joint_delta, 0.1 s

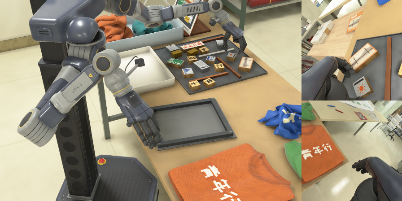R joints 107 70 -54 128 66 -103 38, 302 -439 266, 0 0 -100, 82 -57 0, 96, tips 15 -12 123, 21 106 124, 4 106 125, -13 107 122, -28 104 102. L joints 59 58 -57 55 67 -64 -38, 589 455 55, 0 0 -100, -96 29 0, 53, tips 15 -13 124, 24 -81 125, 7 -81 125, -10 -40 66, -21 -39 60. Torso joints 555. Base. Camera 497 -1331 1063, -15 79 -60, 99 16 -4

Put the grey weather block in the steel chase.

R499500499500499500501500r500500500 L503477496504488518501501t500500500i500500500m500500500r500500500l501500500
